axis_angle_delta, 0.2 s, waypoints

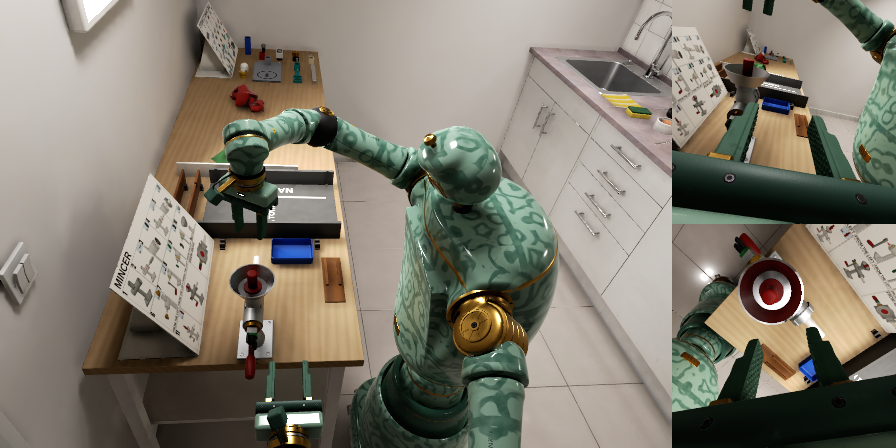R 516 -39 1167, 0 0 -100, 87 -49 0, 44. L 432 232 1060, 1 -100 0, -100 -1 0, 50. Base. Camera 439 691 1811, -11 -75 -65, -99 7 8

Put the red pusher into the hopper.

done
